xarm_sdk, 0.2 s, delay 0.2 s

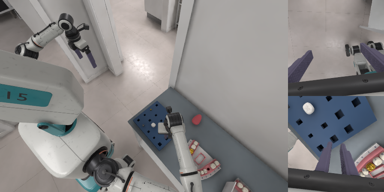R 365 -327 948, 0 0 -100, 58 -81 0, 22. L 400 330 1145, 0 0 -100, 0 -100 0, 128. Base. Camera 131 -388 1786, 37 35 -86, 62 -78 -5
right.set_servo_cartesian([365.4, -327.0, 947.8, 180.0, 0.1, 35.5])
right.set_gripper_position(146)
left.set_servo_cartesian([400.2, 330.0, 1144.9, -180.0, 0.0, 0.0])
left.set_gripper_position(850)
base.move(0.0, 0.0, 0.0)

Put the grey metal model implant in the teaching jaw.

right.set_servo_cartesian([354.9, -239.9, 948.1, 180.1, 0.1, 53.0])
right.set_gripper_position(119)
left.set_servo_cartesian([400.5, 330.2, 1144.6, -180.0, 0.0, 0.0])
base.move(-0.2, 0.0, 0.0)
